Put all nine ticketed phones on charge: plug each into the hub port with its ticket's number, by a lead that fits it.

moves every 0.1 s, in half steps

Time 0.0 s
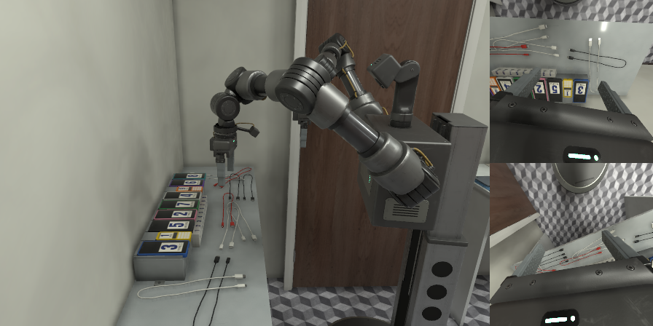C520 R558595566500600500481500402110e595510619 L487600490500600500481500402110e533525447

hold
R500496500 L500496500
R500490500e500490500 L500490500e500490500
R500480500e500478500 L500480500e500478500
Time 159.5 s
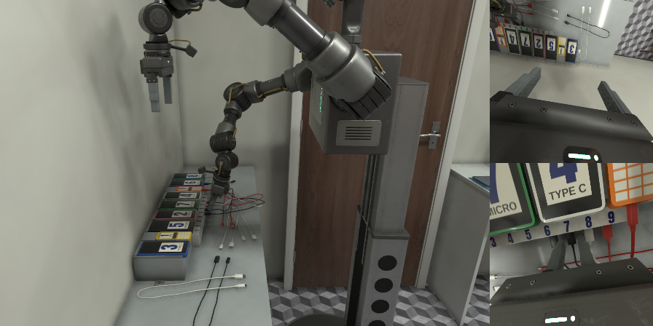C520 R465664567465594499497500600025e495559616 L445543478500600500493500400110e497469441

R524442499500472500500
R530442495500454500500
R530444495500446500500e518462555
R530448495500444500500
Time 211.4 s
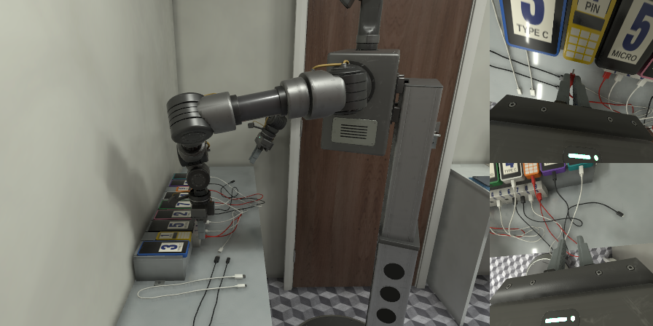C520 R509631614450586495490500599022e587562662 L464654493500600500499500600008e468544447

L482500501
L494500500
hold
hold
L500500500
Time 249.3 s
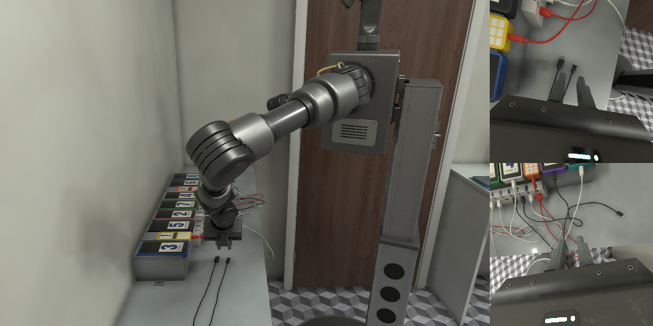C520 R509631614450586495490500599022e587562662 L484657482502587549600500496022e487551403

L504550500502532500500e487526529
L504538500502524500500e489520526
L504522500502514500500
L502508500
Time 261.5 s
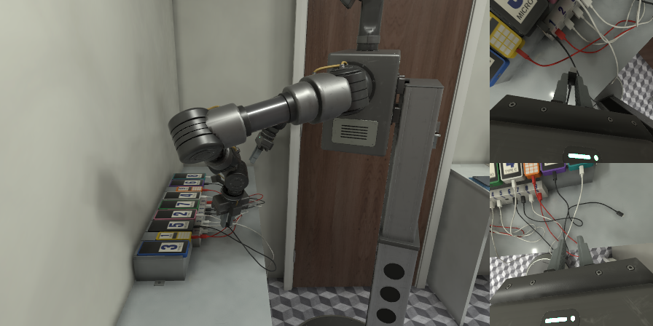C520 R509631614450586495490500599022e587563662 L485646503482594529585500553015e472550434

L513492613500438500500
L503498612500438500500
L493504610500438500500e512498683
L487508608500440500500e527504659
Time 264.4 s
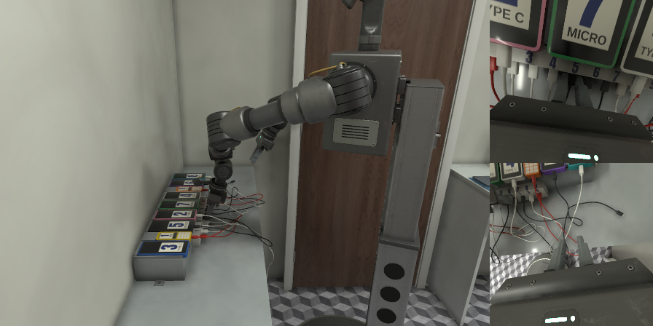C520 R510631614450586495490500599022e587563662 L463667550468595500500500600015e484565501

L488500497
L500500498
L504500498
hold
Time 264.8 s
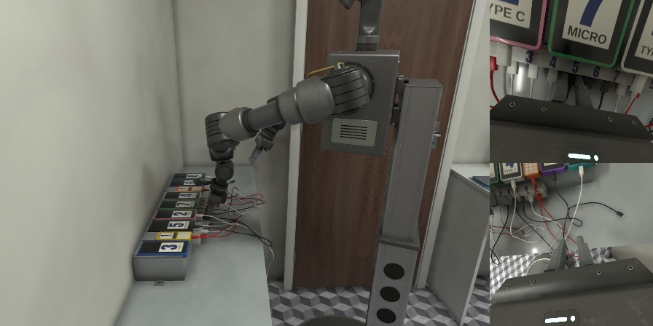C520 R509631614450587495490500599022e587563662 L463667550466594500500500600015e484565501

hold
hold
L502500498500500500510
L504500498500500498507
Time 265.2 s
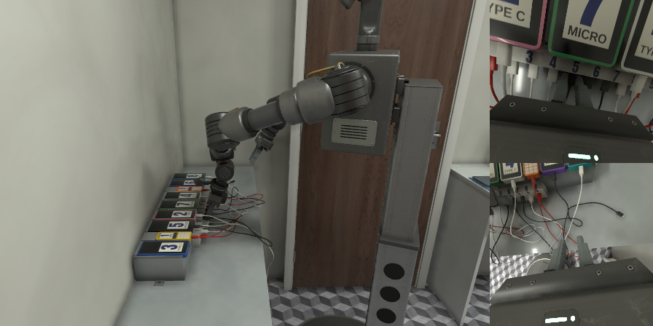C520 R509631614450586495490500599022e587563662 L463667550466594500500500600015e484566501

hold
hold
L506486500e496486504
L516462501500504502500
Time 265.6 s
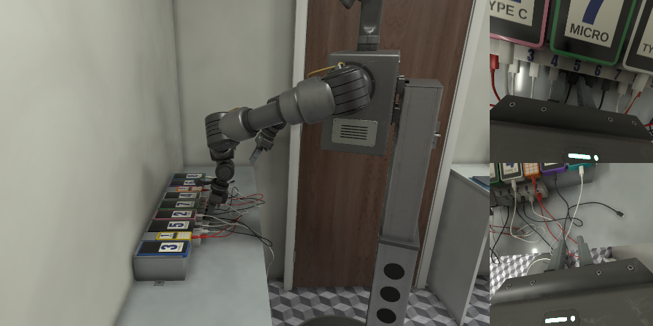C520 R509631614450586495490500599022e587563662 L464667550466594500500500600022e483565501

L526436501500514504500
L538418502500528508500
L543412488502540510500
L542418466501550512500
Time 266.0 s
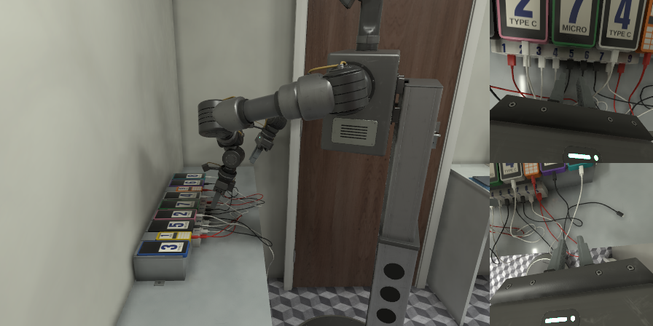C520 R509631614450586495490500599022e587563662 L472651550462592507518500598022e478554497

L535436440503554512500
L526460417503552512500
L521478401506550510500e464476372
L521486397506546508500
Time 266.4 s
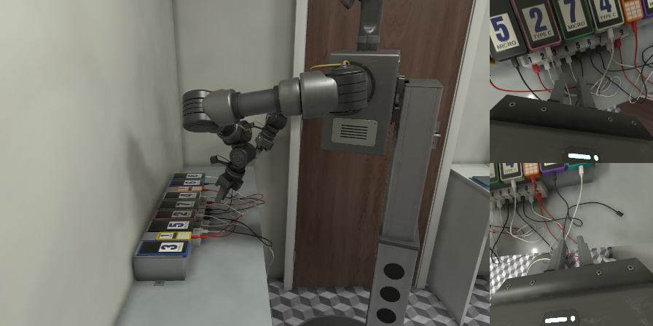C520 R509631614450586495490500599022e587563662 L478641534460588525553500585022e469546477

L521486397508544508500
L520486405508542506500
L518486413508538506500
L515488429508534506500
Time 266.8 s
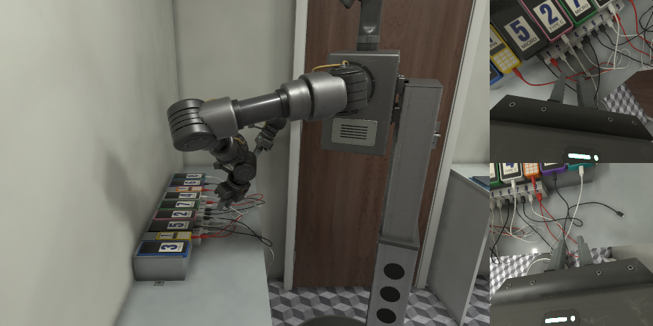C520 R509631614450586495490500599022e587563662 L482638514466585541576500565022e470548438

L511490442506528504500
L508492458504520504500
L505494474504514502500
hold
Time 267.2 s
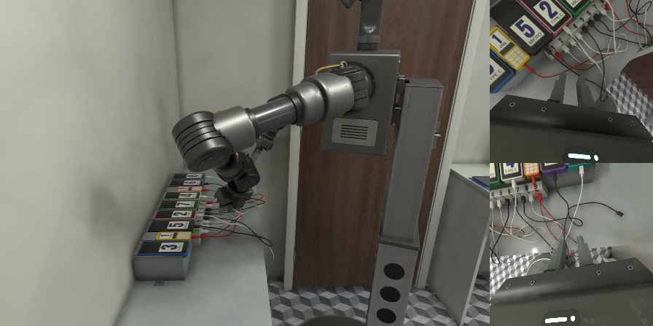C520 R509631614450586495490500599022e587563662 L484636504470582548585500552022e478549416

hold
hold
hold
L500500500 B500500504
B500500516
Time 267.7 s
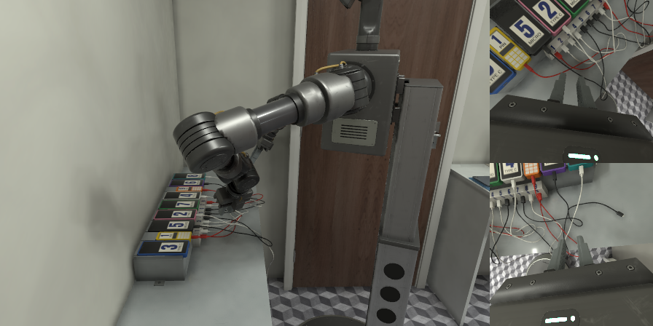C520 R509631614450586495489500599022e587563662 L484636504470582549586500552022e479549415

B500500534
R498500496 L500500496 B500500550
R496498494 B500500561
L500500494 B500500566
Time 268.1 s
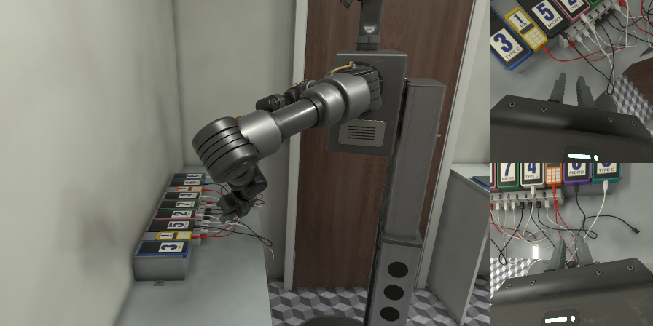C520 R496631600451586488476500597022e567563658 L486636488464582544578500563022e493549399

B500500566
B500500560
B500500550
L500500502 B500500535
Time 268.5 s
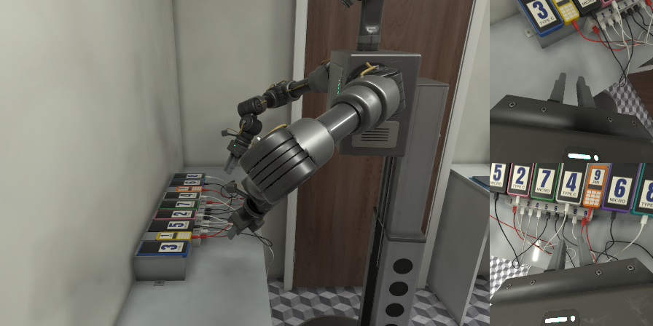C520 R481631579454586480459500591022e540563649 L492636466457582538565500576022e515549381

B500500518
R502502504 L498500504
hold
R502500504
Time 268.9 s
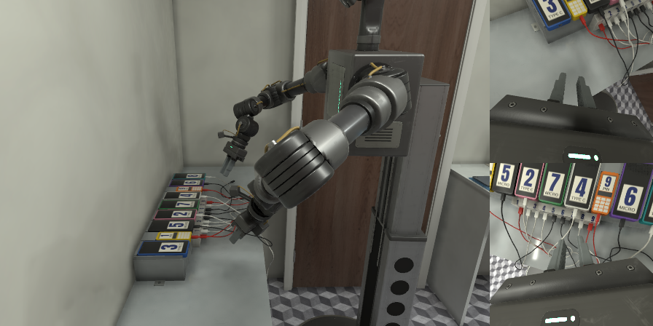C520 R480631575455587478456500590022e536563647 L493636463456582536563500578022e519549378

hold
hold
R499502518500514500500
R498506540500530498500
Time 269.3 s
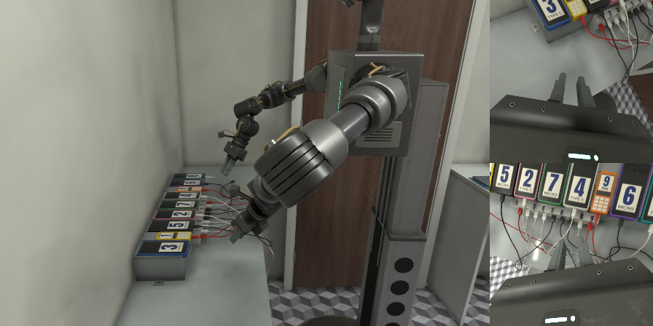C520 R479631577454586480459500591022e537563648 L493636463456582536563500578022e519549379

R497510560500544496500
R497512570502554496500
R497512576502558496500
R497512574500558496500
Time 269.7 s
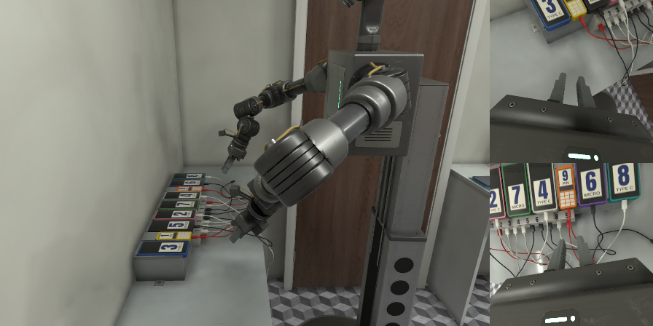C520 R479634591452588497495500600022e538562649 L493636464456582536563500578022e519549379

R499512576500560496500
R501512576500560496500
R501512576500560496500e478474495
R501512574500558496500e470456495
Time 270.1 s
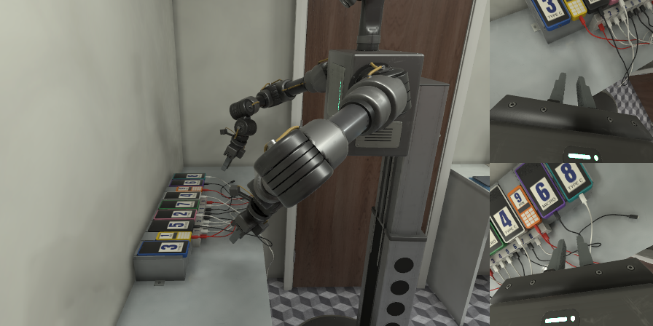C520 R479636607458589517537500593022e536560648 L493636463456582536563500578022e519549379

R501512574500560496500e466450492
R501512574498560496500e470452493
R501510574498560498500e474458493
R503510572498558498500e478466491
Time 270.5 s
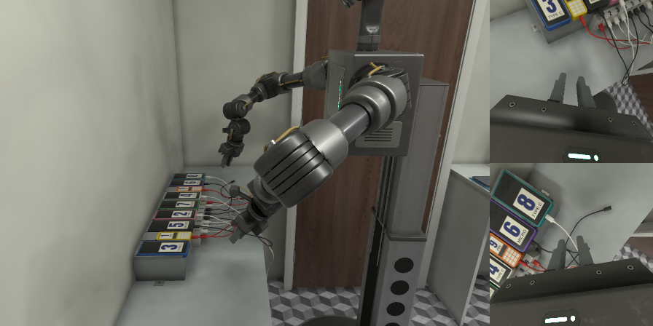C520 R479639623471590531573500568022e530550647 L493636463456582536563500578022e519549379

R505512572498558498500e482478489
R505512572496560498500e486482491
R505512570496560498500e488490491
R503510568496558498500e490498492
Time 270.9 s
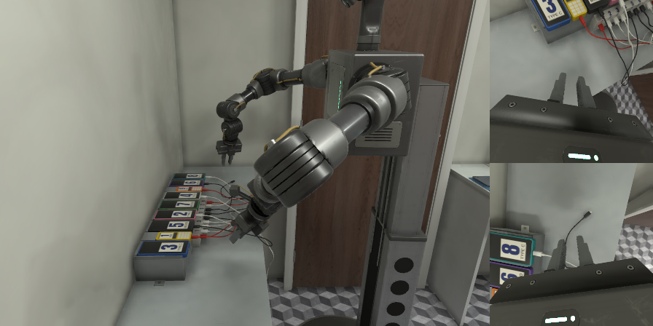C520 R480642638488592538595500531022e527546645 L493636463456582536563500578022e519549379

R503516562496558498500e489508487
R504524554496558500500
R504536538498558500500
R505548522498558500500
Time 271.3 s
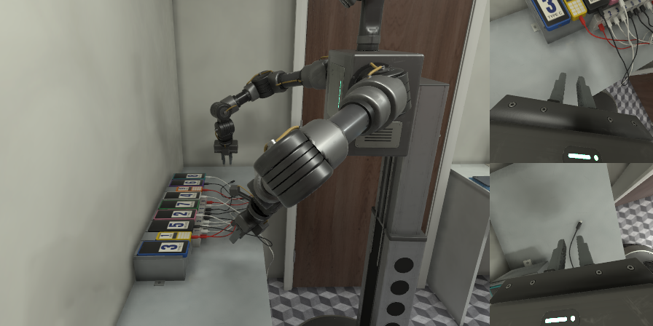C520 R481647649505593537599500488022e524550642 L493636463456582536563500578022e519549379

R506558508498556502500
R504560500498552502500
R504554496498546502500
R502544498498538502500
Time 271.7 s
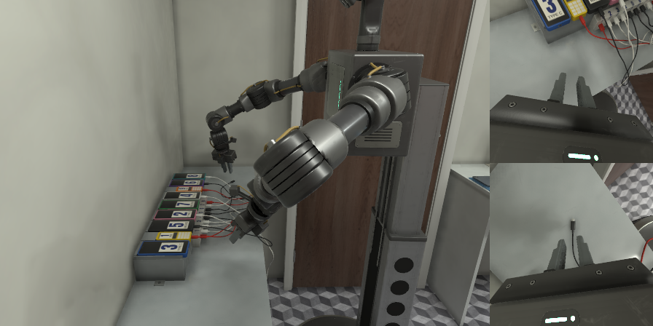C520 R482659650518593531588499452022e519560631 L493636463456582536563500578022e519549378

R502534500498528502500
R502524498500520502500
R502512500500512500500
R500504500500504500500
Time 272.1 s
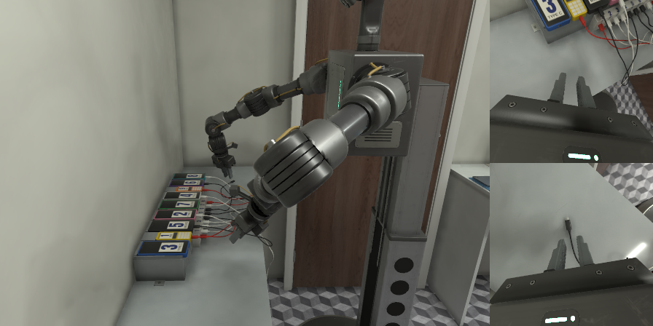C520 R482664650522594527578500438022e516566624 L493636463456582536563500578022e519549379

hold
hold
hold
hold
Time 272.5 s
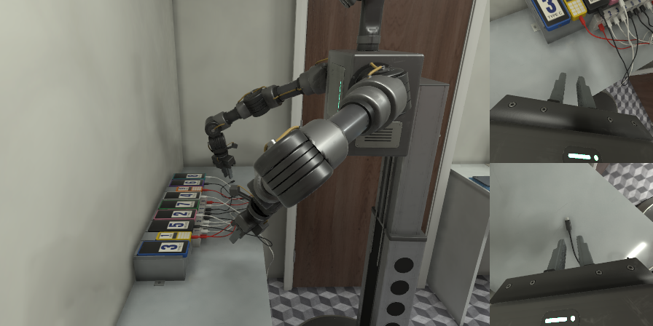C520 R482664650521594527578500438022e516566624 L493636463456582536563500578022e519549379

R507510512
R515522523500502500500
R519528527
R517528525500502500500
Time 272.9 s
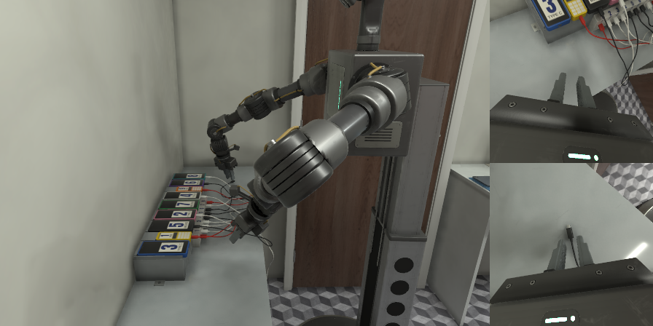C520 R485669654522594527578500437022e517568623 L493636463456582536563500578022e519549379

R515526521500502500500
R509522512
R506518506
R500514502
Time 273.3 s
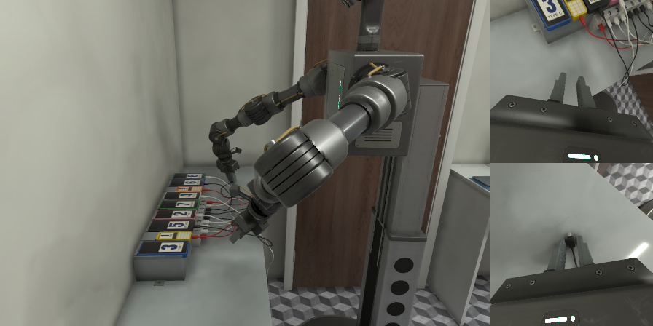C520 R487673657522594526577499437022e517573618 L493636463456582536563500578022e519549378

hold
hold
hold
hold
R500502502500500500478
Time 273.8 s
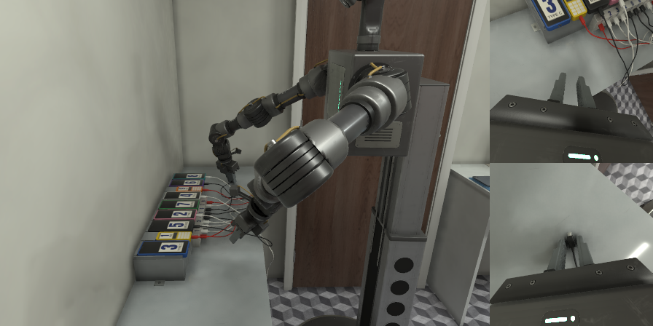C520 R487674656522594526577500437022e516575615 L493636463456582536563500578022e519549379

Re502498504
hold
hold
hold
hold
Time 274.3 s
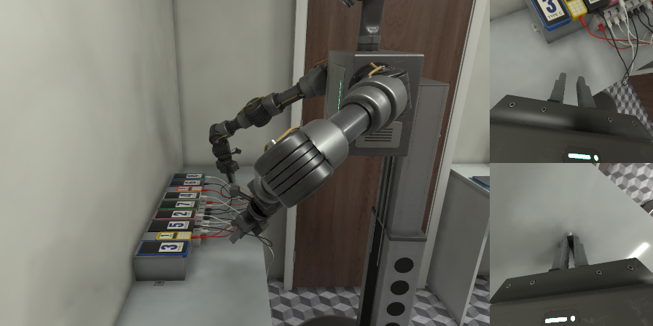C520 R486674657522594527577500437011e516575615 L493636463456582536563500578022e519549379

hold
hold
R504478500
R504454500500498500500
R504430504498488500500
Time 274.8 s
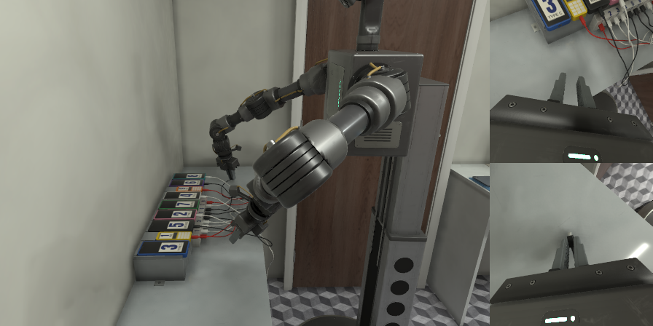C520 R487668657522594527578500438011e519569625 L493636463456582536563500578022e519549379

R514422503498478500500
R520414503500470500500
R524406497500460500500e546418582
R529404487500450500500e543408570
